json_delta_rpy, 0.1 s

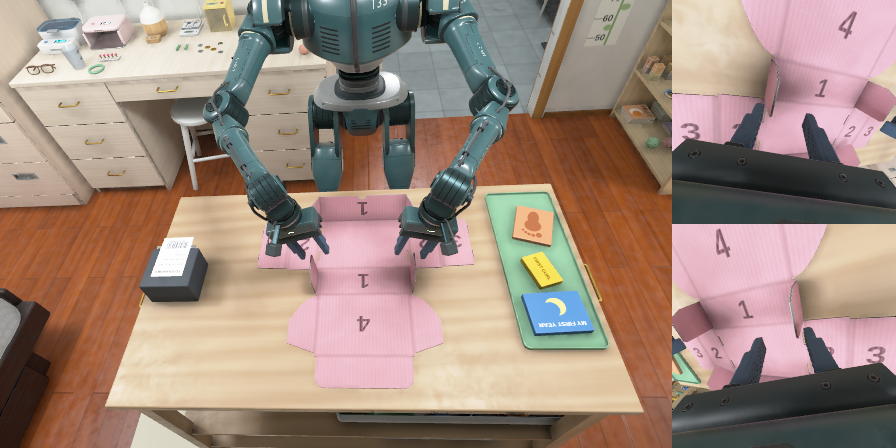R 602 -106 99, 0 31 -95, 1 -95 -31, 50. L 606 116 98, 0 -30 -95, 0 -95 30, 51. Base. Camera 1147 34 867, -63 -9 -77, -4 100 -9

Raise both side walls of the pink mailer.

{"right": {"position": {"x": -10.9, "y": -19.9, "z": -0.3}, "rotation": {"roll": -2.3, "pitch": -0.1, "yaw": 0.0}}, "left": {"position": {"x": -10.6, "y": 20.1, "z": 0.2}, "rotation": {"roll": 2.2, "pitch": 0.0, "yaw": 0.0}}}
